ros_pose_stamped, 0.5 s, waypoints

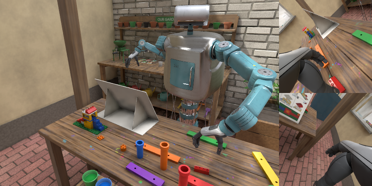R 98 -581 217, 0 -1 -100, 97 -26 0, 96, tips 15 -12 123, 21 106 124, 4 106 125. L 497 428 111, -1 0 -100, -26 96 0, 76, tips 15 -1 124, 24 -92 125, 6 -92 125. Base. Camera 1130 716 654, -60 -70 -40, -76 66 -2
right_pose: {position: {x: 0.0983, y: -0.5807, z: 0.2175}, orientation: {x: 0.793, y: 0.609, z: -0.003, w: 0.003}}
right_gripper: {position: 0.0960}
right_thumb: {thumb_x: 0.0150, thumb_y: -0.0120, thumb_z: 0.1231}
right_index: {index_x: 0.0212, index_y: 0.1057, index_z: 0.1242}
right_middle: {middle_x: 0.0040, middle_y: 0.1063, middle_z: 0.1253}
left_pose: {position: {x: 0.4972, y: 0.4284, z: 0.1110}, orientation: {x: 0.133, y: -0.991, z: 0.000, w: 0.005}}
left_gripper: {position: 0.0756}
left_thumb: {thumb_x: 0.0148, thumb_y: -0.0015, thumb_z: 0.1242}
left_index: {index_x: 0.0236, index_y: -0.0923, index_z: 0.1252}
left_middle: {middle_x: 0.0063, middle_y: -0.0919, middle_z: 0.1249}
base: {forward: 0.0000, left: 0.0000, turn_left: 0.000}

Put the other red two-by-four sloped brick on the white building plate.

right_pose: {position: {x: 0.0982, y: -0.5807, z: 0.2175}, orientation: {x: 0.793, y: 0.609, z: -0.002, w: 0.003}}
left_pose: {position: {x: 0.5292, y: 0.4310, z: 0.0635}, orientation: {x: 0.239, y: -0.971, z: -0.002, w: 0.000}}
left_gripper: {position: 0.0759}
left_thumb: {thumb_x: 0.0148, thumb_y: -0.0011, thumb_z: 0.1242}
left_index: {index_x: 0.0236, index_y: -0.0927, index_z: 0.1252}
left_middle: {middle_x: 0.0062, middle_y: -0.0921, middle_z: 0.1249}
